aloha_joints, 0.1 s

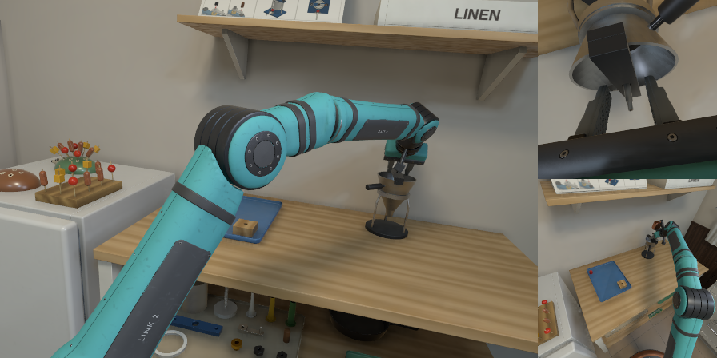R joints 30 28 63 30 54 -46, 972 -430 209, 69 6 -72, -9 100 0, 41. Camera -147 -384 439, 91 31 -27, 34 -94 9
[0.531, 0.497, 1.092, 0.525, 0.948, -0.798, 0.37]

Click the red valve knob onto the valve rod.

[0.540, 0.460, 1.079, 0.530, 1.038, -0.839, 0.40]
